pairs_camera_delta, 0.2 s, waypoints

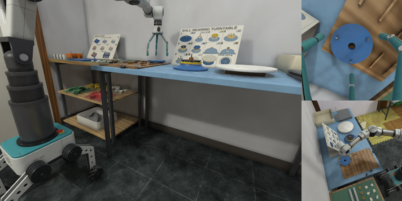R 49 -363 1127, -2 94 33, -89 -17 43, 157, tips 0 -85 199, 73 42 199, -74 43 199. Base. Camera 879, 2 -94 -33

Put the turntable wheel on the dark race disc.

position x=+0 y=+14 z=+4 grip=+1 thumb thumb_x=+0 thumb_y=+0 thumb_z=+0 index index_x=+1 index_y=+1 index_z=+0 middle middle_x=+0 middle_y=+0 middle_z=+0 | base forward=+0 left=+0 turn_left=+0.0
